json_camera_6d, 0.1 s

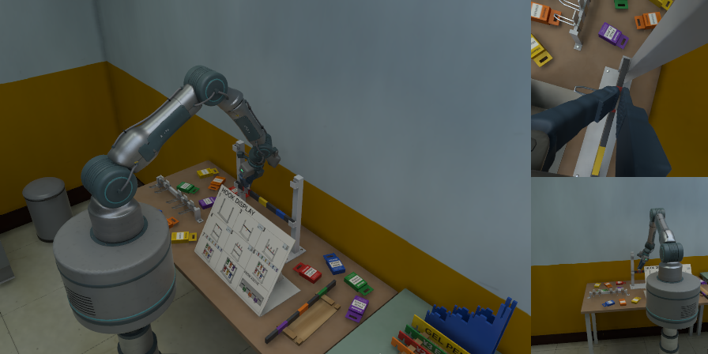R -77 28 1869, -27 58 77, 76 -37 54, 3. Base. Camera 1240, 1 -84 -55
{"arm": {"position": [-0.077, 0.028, 1.869], "rotation": [-0.598, -0.724, 0.344, 0.756, -0.368, 0.541], "gripper": 0.003}, "base": [0.000, 0.000, 0.000]}

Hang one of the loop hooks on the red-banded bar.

{"arm": {"position": [-0.077, 0.029, 1.869], "rotation": [-0.598, -0.724, 0.344, 0.756, -0.368, 0.541], "gripper": 0.013}, "base": [0.000, 0.000, 0.000]}
